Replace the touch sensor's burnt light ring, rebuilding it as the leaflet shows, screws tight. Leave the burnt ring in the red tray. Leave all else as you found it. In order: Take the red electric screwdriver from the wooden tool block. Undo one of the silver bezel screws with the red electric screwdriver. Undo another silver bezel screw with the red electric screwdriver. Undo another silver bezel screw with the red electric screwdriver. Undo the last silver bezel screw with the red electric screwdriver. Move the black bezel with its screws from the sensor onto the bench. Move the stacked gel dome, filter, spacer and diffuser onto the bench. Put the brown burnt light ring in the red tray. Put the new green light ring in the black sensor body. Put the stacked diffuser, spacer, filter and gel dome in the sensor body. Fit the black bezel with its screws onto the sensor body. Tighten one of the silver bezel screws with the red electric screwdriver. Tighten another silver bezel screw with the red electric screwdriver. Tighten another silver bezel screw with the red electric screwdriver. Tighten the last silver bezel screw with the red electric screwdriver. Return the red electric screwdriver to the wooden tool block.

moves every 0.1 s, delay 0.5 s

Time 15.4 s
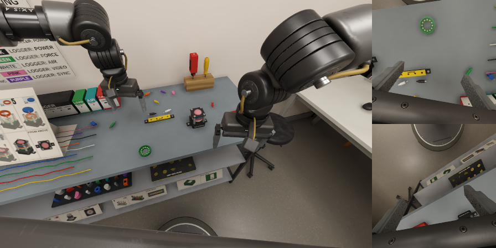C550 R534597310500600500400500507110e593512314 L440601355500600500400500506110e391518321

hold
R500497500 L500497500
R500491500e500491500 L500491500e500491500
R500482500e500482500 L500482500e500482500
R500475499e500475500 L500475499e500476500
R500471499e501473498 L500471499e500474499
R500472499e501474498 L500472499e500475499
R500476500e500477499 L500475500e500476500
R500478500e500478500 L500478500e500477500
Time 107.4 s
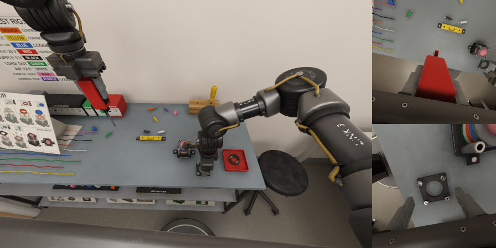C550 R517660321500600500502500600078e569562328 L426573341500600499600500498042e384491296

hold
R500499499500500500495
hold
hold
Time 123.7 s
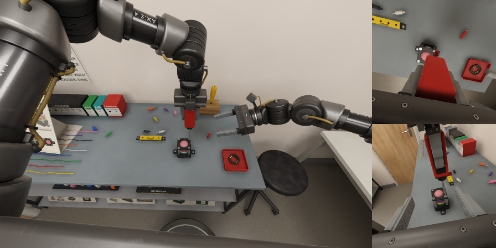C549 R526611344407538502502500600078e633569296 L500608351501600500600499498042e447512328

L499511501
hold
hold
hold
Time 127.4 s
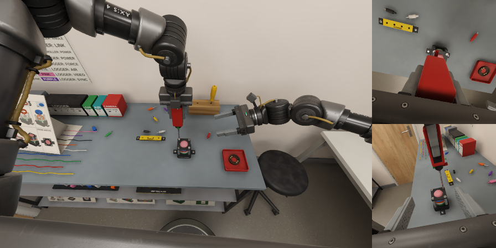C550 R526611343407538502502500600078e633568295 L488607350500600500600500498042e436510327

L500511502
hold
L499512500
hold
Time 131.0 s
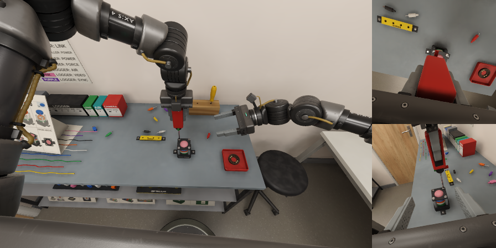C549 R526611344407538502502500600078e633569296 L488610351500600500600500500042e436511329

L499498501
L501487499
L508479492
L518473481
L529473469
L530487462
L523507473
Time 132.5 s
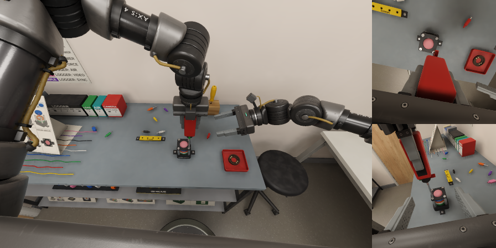C550 R526612343407538502502500600078e633568294 L500607338500600500600500498042e445509325

L499504501
L499507500
L500511500e503505502
L500511500
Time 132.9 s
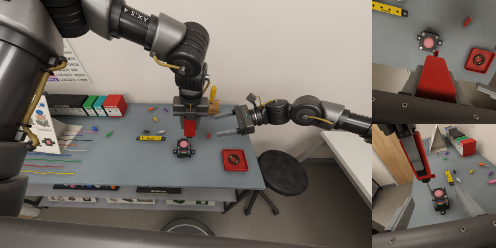C550 R526611344407538502502500600078e633569295 L500607338500600500600500498042e444509326

L500511501
hold
L499511502
hold
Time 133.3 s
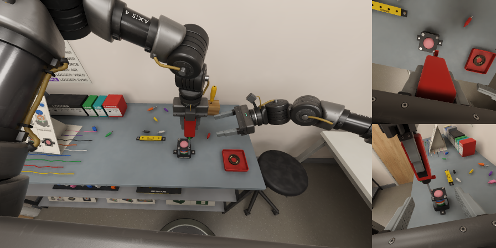C549 R526611344407538502502500600078e633569296 L500608339500600500600500498042e445510327

L499512501
hold
hold
hold
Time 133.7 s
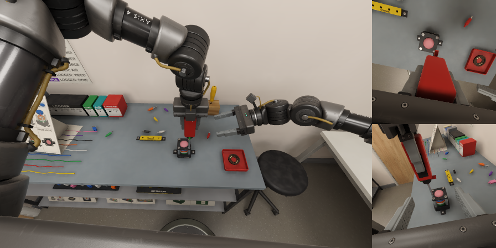C549 R526611344407538502502500600078e633569296 L500608339500600500600500498042e445510327

L499512502
hold
hold
L499512501
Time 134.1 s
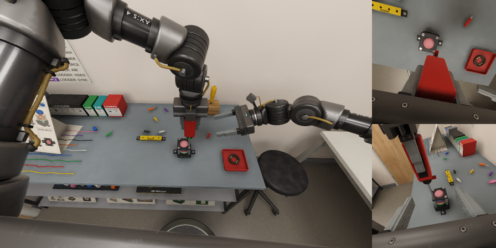C549 R526611344407538502502500600078e633569296 L500608339500600500600500498042e445510327

hold
hold
hold
L499512501
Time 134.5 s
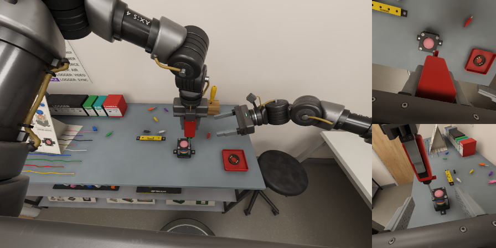C549 R526611344407538502502500600078e633569296 L500609339500600500600500498042e445510327

hold
hold
L499512502
hold
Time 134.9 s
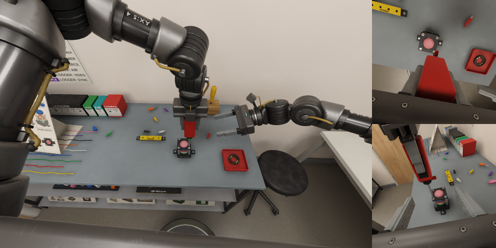C549 R526611344407538502502500600078e633569296 L500609339500600500600500498042e445510327

hold
hold
hold
hold
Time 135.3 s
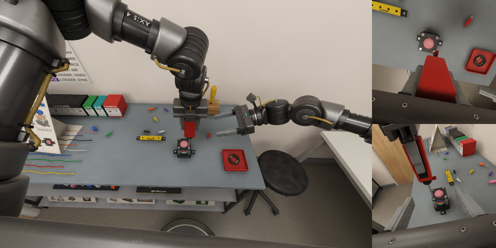C549 R526611344407538502502500600078e633569296 L500609339500600500600500498042e445511327

hold
hold
hold
hold
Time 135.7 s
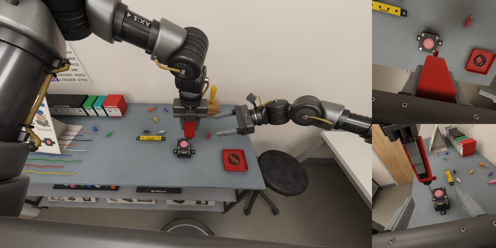C549 R526611344407538502502500600078e633569296 L500610339501600500600499499042e445511328

hold
hold
hold
hold
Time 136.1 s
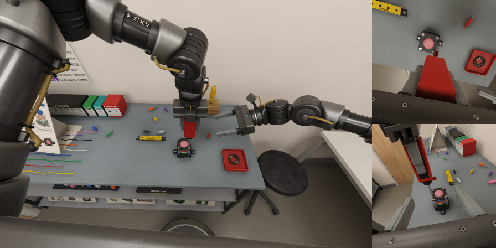C549 R526611344407538502502500600078e633569296 L500610339501600500600499501042e445511327

hold
R491501502 L499498501
R480502502 L499487502
R467502502 L495477508
R459501500 L491469514
R454499497 L489464516
R453499496 L491473509503502501500
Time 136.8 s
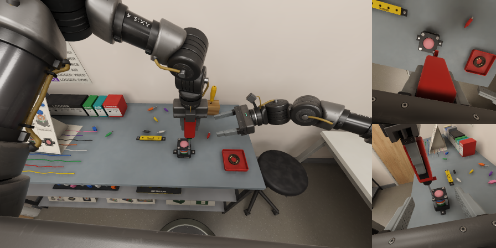C549 R526611344407538502502500600078e633569296 L500610339501600500600499500042e445511327

R460501498 L496491504
R468502503 L500498505
R477502504 L501501503
R483501501
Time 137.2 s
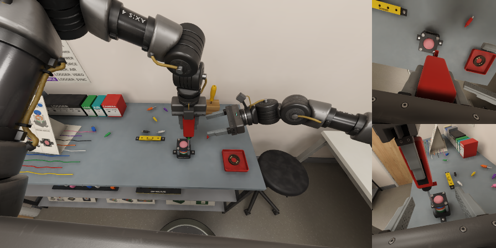C550 R513612343407538502502500600078e624571302 L498603341501600499600499499042e441506323

R490499498
hold
hold
hold
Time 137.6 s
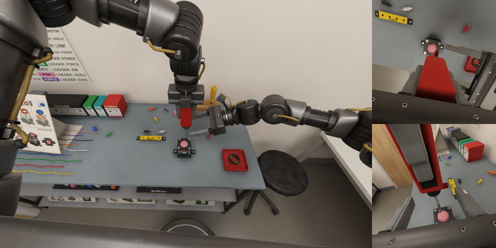C550 R498612344408538502502500600078e615574310 L496599344500600500600500497042e441505324

hold
hold
hold
L499498497
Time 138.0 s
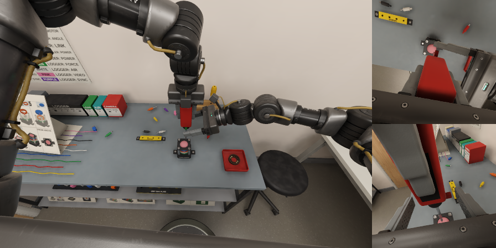C550 R494612344408538502502500600078e613575312 L496599344500600500600500497042e442505324

R500500499
hold
hold
R500500495
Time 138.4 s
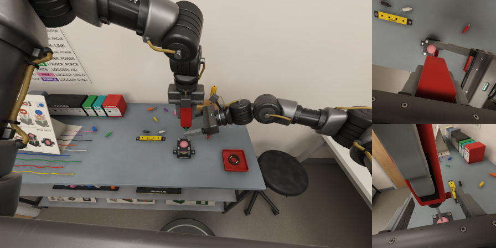C550 R494612344407538502502500600078e613575311 L496599344500600500600500498042e441505324

R500500491
R499500488
R499500489
R499500492
